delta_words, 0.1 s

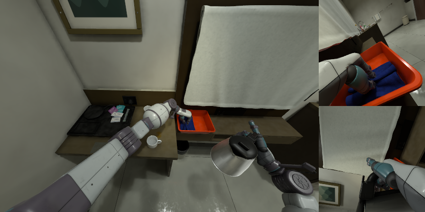R 386 456 305, -87 -32 37, 32 21 93, 0, tips 83 118 99, 31 46 76, 7 56 74. L 237 735 602, 20 98 1, -98 20 -4, 0, tips 21 -48 153, 35 -63 155, 6 -63 155. Base. Head 2 42. Camera 1470, 0 67 74, 100 0 0

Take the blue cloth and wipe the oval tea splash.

R up 1 away 1 tipnear 1t500500500i501503497m500502496 L up 17 near 4 tipaway 0t504472488i494520491m501510495
